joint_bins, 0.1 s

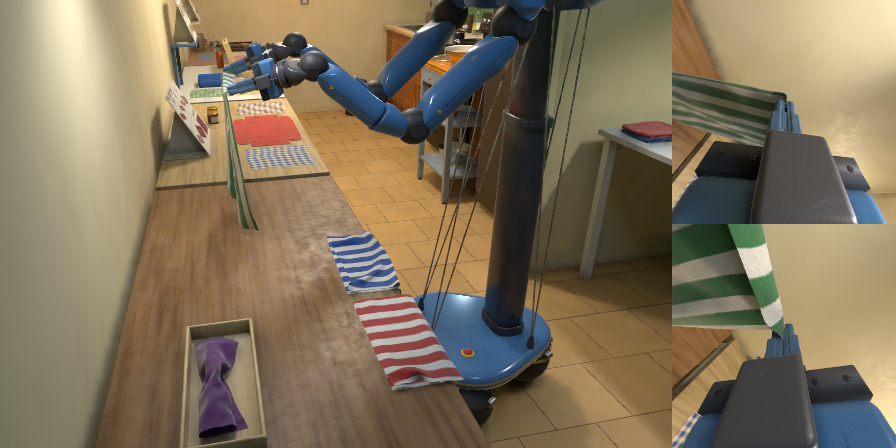R joints -7 41 89 -8 -58 -84, 823 -155 1246, 95 0 -30, 30 0 95, 5. L joints -1 41 89 21 -57 73, 816 138 1246, 91 -32 -27, 25 -10 96, 2. Torso joints 720. Base. Camera 846 1639 1540, -18 -89 -42, -98 20 -2

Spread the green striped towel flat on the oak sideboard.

129 140 113 128 131 128 0 128 139 114 129 133 126 1 128 128 128 128
